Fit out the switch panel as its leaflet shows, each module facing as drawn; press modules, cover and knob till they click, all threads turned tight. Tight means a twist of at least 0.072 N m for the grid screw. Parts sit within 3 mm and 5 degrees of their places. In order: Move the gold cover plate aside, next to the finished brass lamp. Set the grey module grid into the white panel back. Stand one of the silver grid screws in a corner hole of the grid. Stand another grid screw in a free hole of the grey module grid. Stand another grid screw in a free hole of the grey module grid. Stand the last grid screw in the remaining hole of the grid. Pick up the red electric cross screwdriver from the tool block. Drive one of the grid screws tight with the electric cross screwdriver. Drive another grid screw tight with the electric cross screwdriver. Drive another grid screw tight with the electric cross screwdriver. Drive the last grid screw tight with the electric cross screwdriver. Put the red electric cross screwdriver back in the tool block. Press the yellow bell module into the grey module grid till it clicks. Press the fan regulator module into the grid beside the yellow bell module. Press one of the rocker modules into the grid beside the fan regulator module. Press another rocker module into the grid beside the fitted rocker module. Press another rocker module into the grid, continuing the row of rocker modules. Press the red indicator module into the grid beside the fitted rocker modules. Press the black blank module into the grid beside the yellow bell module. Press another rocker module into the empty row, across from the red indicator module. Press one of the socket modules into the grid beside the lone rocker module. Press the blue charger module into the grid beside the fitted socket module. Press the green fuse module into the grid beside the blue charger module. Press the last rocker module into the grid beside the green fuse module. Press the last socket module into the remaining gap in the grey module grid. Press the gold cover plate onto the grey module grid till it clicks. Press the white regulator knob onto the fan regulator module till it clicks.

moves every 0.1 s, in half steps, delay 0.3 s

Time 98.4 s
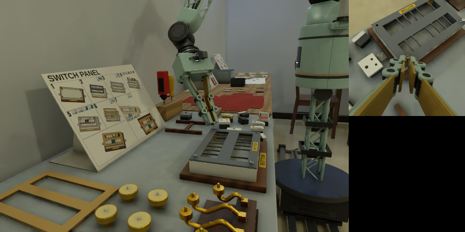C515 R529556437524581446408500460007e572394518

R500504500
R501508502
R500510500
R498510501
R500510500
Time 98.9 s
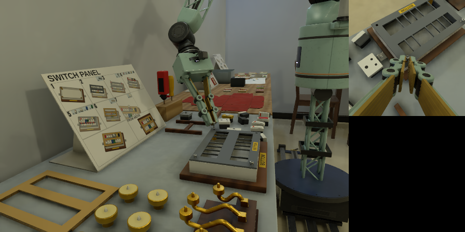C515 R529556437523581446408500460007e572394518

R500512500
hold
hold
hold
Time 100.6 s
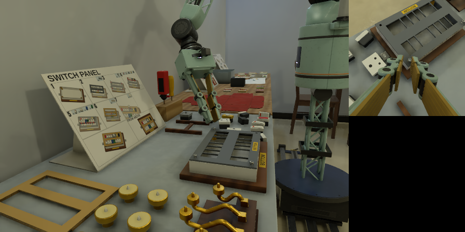C515 R533551440519584449409495458019e577380516

R570504552539460554500
R570506547537458550500
R570510547534454550500
R579516560534452550500
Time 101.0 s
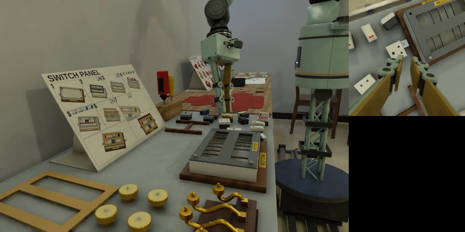C515 R545549450497595469424478439019e590363508

R584524580536448549500
R572514571536446549500
R569514566534448545500
R568514564527450542500
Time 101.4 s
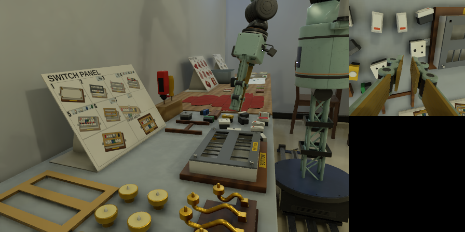C515 R559550459470594485457473414019e606357494

R564514562522450538500
R563516563517452532500
R563520563512456528500
R562526561507460524500
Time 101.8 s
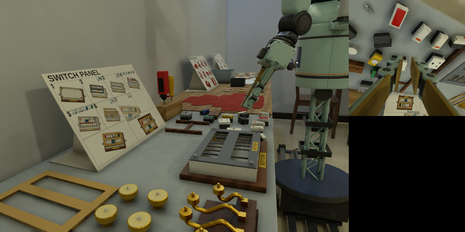C515 R573552473446583486502484401019e615364481

R556538553505470516500
R544548544503480510500
R524544525
R508534509
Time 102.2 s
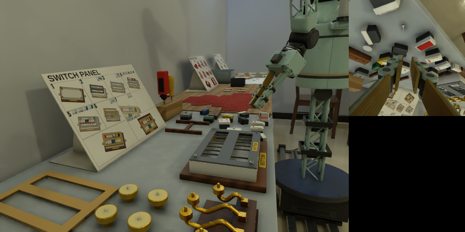C515 R586556487437573473536497407019e611385475

R503520501
R502512499
R500504500
hold
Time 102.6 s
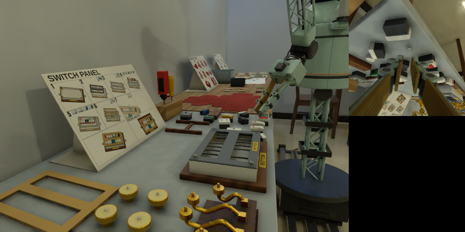C515 R592564493436570468544500410019e607403473

hold
hold
R500508500502492499500
R500514500502488499500
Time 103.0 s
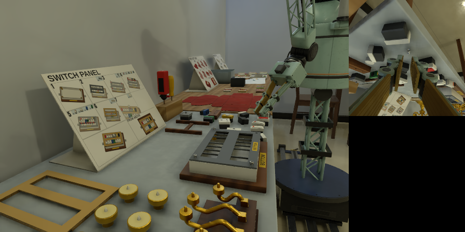C515 R592566493436570468544500410019e607405472

R498518501500488500500
R502520499
R501518502
R500510500499498498489
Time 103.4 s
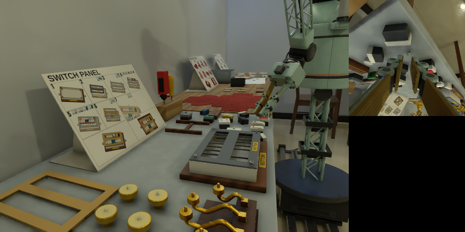C515 R592567493438571466548501412019e604406474

hold
hold
hold
hold
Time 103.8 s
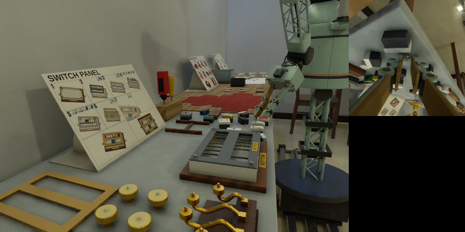C515 R592570493439571464551500414019e601411477

R500500500500500500497
hold
R500492500
R499480498497502499500
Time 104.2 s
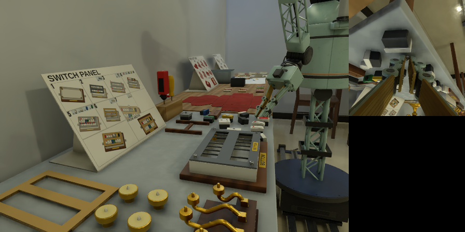C515 R592570493439571464551500414008e601410477

R494460485492508495500
R489446469486514488500
R482450453474528476500
R474462441462540467500
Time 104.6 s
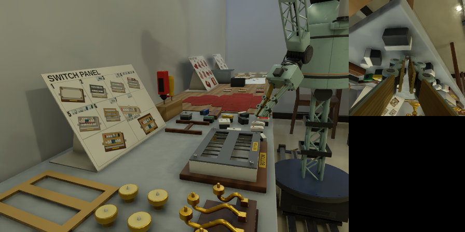C515 R592567492439571464550498413007e602405477

R471474436456546461500
R474480436457548458500
R473484439459548457500
R472486437459548457500
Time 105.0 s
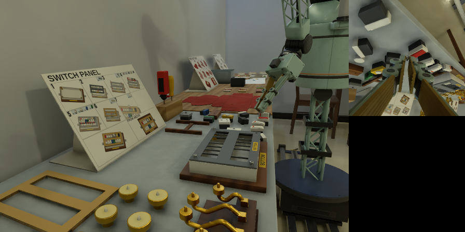C515 R589559483443573462531476408007e604390479

R472486440460548456500
R474486441463548457500
R475486443466546458500
R475488443466546458500
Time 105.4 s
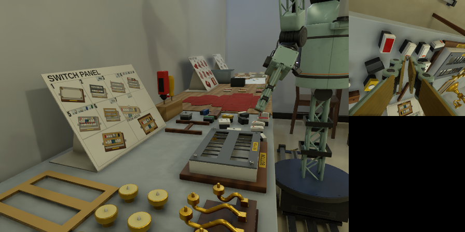C515 R583555469450576458486445418007e605376484

R475486443467546457500
R475486443470544457500
R475488445471544459500
R476488447473544458500
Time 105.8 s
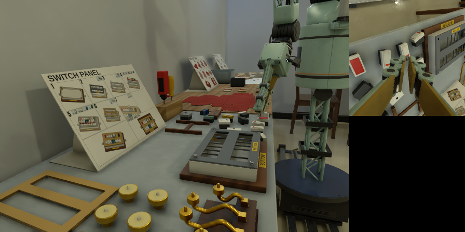C515 R577552455460579454437439451007e605367489

R477488449474544460500
R478490450477542460500
R479494452478540462500
R478496450479540461500
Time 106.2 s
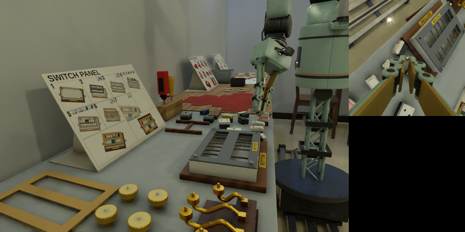C515 R572550443468581450410457488007e605363491

R480500449480538463500
R480514449484530470500
R482528453490522478500
R488532468493514488500
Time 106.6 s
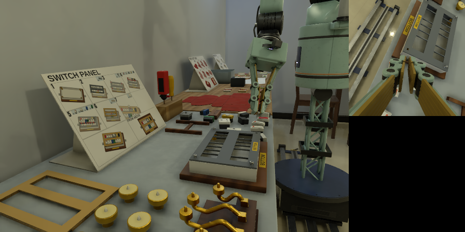C515 R568548434474581448404481518007e604363492

R497526488
R502518499
R500512500
hold
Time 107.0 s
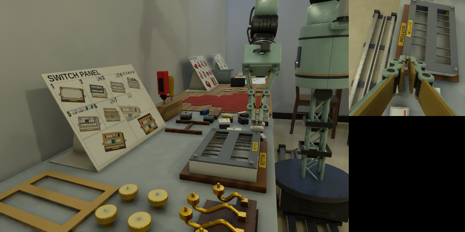C515 R564553425479582446407500536007e602369490

hold
hold
R500504500
R501508502
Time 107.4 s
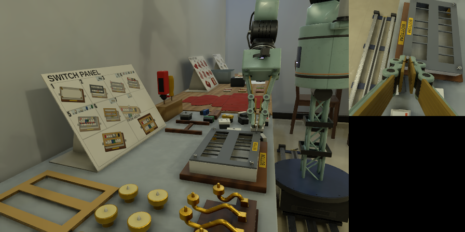C515 R564556424478581445407500537007e601372489

R503510501
R503510501
R500510500
R500512500
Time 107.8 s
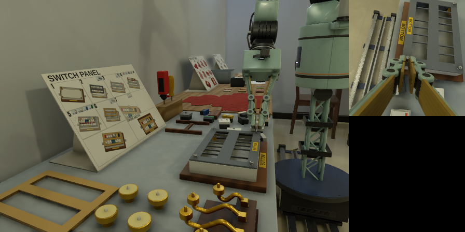C515 R564556425478581445407500537007e601373489

R500510500
hold
hold
R500500500500500500511
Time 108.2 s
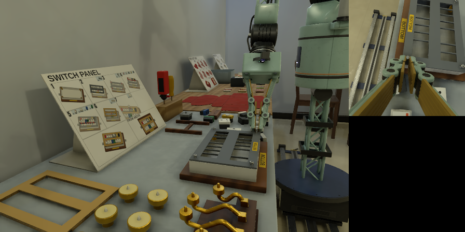C515 R564559425478581445407500537007e601375488

hold
hold
hold
R499500498
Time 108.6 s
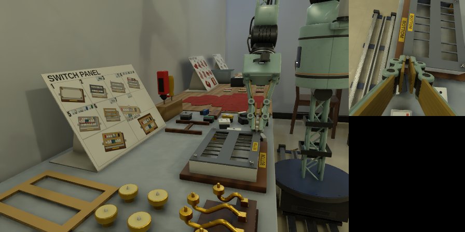C515 R564559425478581445407500537009e601376488

R499492498
R499482498
R500464500
R500450500
R500452500
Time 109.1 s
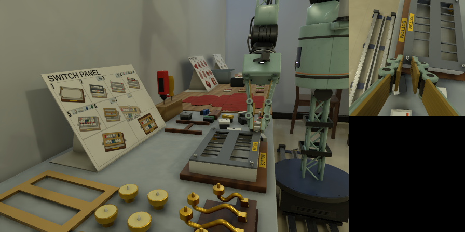C515 R564558425478581445407500537019e601374489

R500466500
R501486502
hold
hold
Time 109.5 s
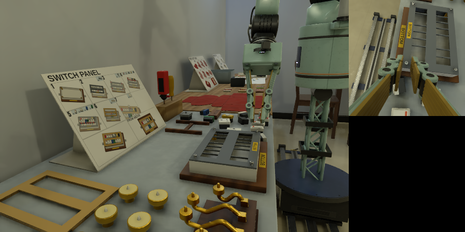C515 R564549425478581445407499537019e603366491

hold
B500507500
B500521500
R498502497 B500535500
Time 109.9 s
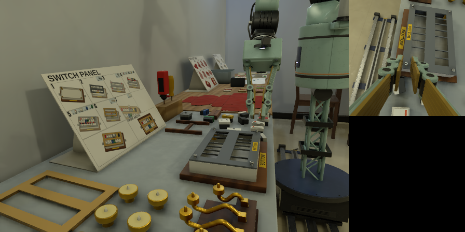C515 R564548425478581445407500537019e603365491

B499544500
B499544500
B500536500
B500520501
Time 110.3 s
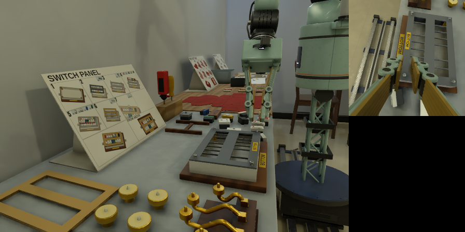C515 R560548413478581445407500537019e599365480

hold
hold
hold
hold
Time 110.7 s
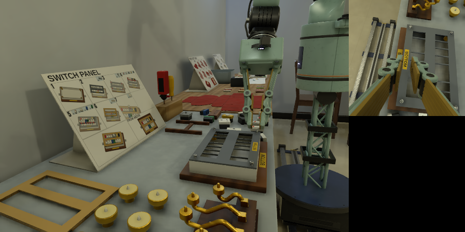C515 R556548403479581446407500536019e595365470

hold
hold
R495498508500502500500
R491492519502504499504
R478484541503508498500
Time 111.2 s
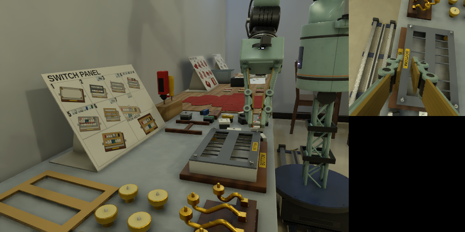C515 R556548404478581445407500536019e595365470

R464474561505514497508
R449466583510522494500
R442460599516532491504
R439458605519540489500
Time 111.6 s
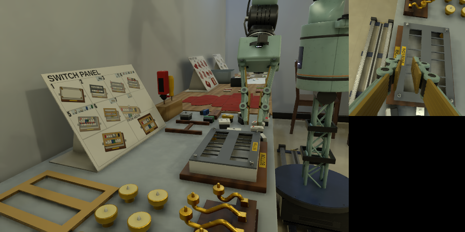C515 R553545410476582447409500541026e593361475

R438456604520542486505
R436456605519544484500
R435456606516546484505
R434456604514548485500
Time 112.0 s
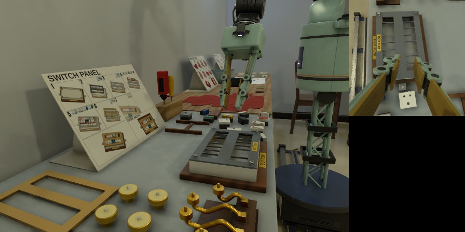C515 R542538428472587459418501558032e592352484

R434456604514548485504
R431454603514550485500
R425452605514550485505
R424454607512550486500
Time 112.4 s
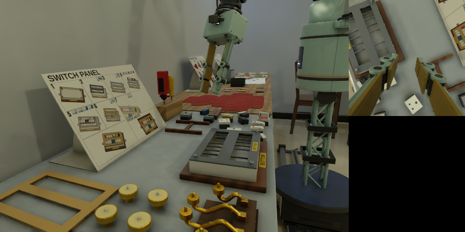C515 R530529450472593477442503581042e590342496

R430456606511550487504
R433458607508550486500
R435460606505550485505
R435460606501550486500
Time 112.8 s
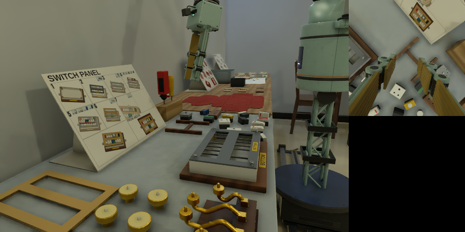C515 R516520472478597493474501597051e586336508

R434460604498550485500
R436462605496546486500
R439468601497540488500
R452496584498528492500
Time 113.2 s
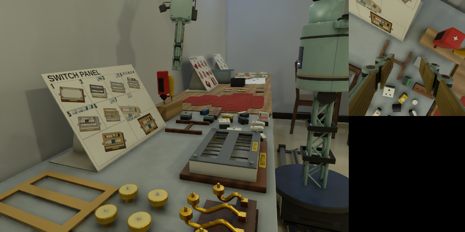C515 R500510497490599501515500599060e578336527

R464524561500518496500
R481536530501508497500
R492528510
R498518501
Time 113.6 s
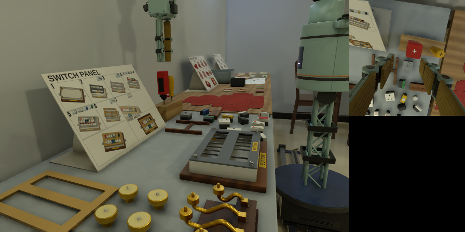C515 R489505515499600499539501592060e572338538

R500512500
hold
hold
hold
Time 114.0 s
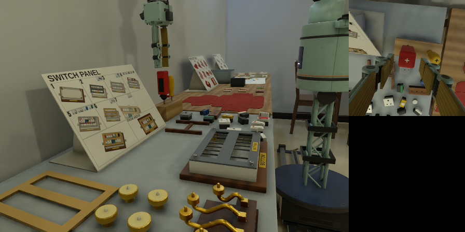C515 R487511519501600499542500591060e568344540

R502514499
R500530500
R500548500
R500556500
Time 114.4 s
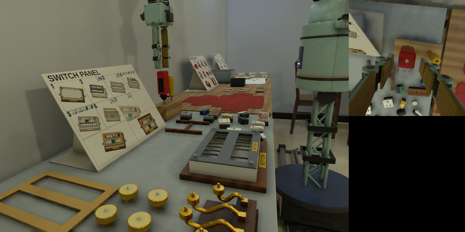C515 R487512519500600500542500591060e568344540

R500558500
R500554500
R500538500
R500522500501500502460
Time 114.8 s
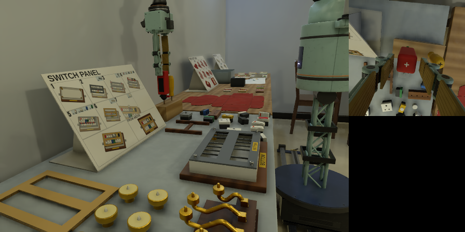C515 R487522519500600500542500591060e563352539

R500508500501500502460
R500502500500500500460
R500498500500500500460
R500500500500500500460
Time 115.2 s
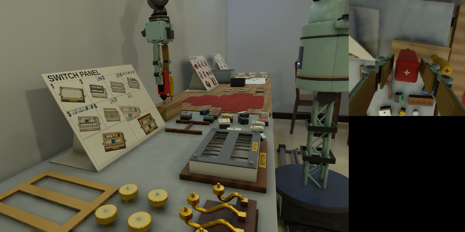C515 R487529519500600500542500591060e562356538

R500500500500500500490
R500498500500500500490
R500490500500500500490
R500478500
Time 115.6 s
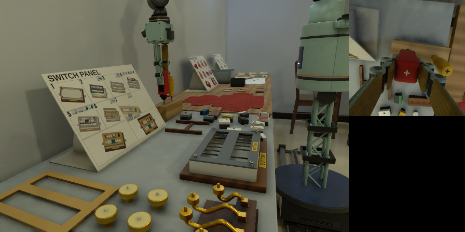C515 R487530519500600500542500591041e562356538

R500454500
R502430499
R504402495
R507390484
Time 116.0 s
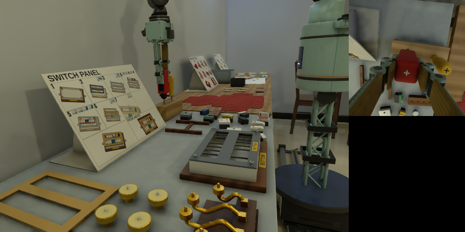C515 R487528519500600500542500591041e562355538

R524412451
R543448415
R553480392
R555494389
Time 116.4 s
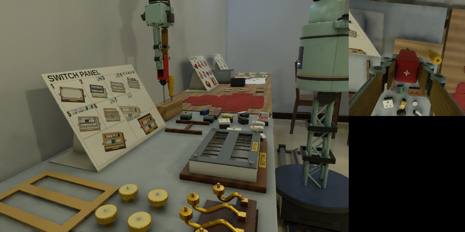C515 R488509518499600500542500591041e569342539

R555500389
R555502389496500498500
R556502390
R556502390
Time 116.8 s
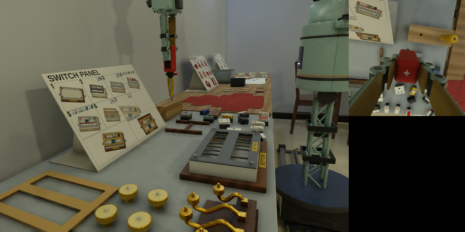C515 R498503497499600501542499591041e578336527

R556502390
R556500390
R554500391
R554502391
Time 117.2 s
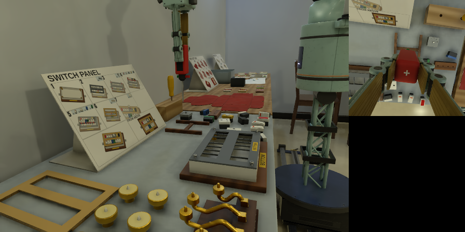C515 R511504471500600501542499591041e586336509

R554506391
R550512396
R540526418
R528538444
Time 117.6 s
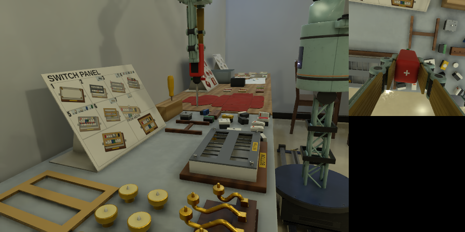C515 R522504450500600501542499591041e592338498

R514536473495500499500
R505524492
R501514502
R498510501
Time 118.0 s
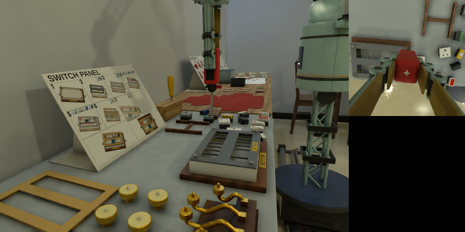C515 R531510432500600501542499591041e596343486

hold
hold
hold
hold
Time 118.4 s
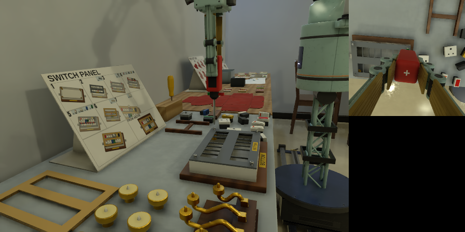C515 R531514431501600499542501591041e595346485

hold
R499502503
R499510503
R498516501
R500514500
R500510500
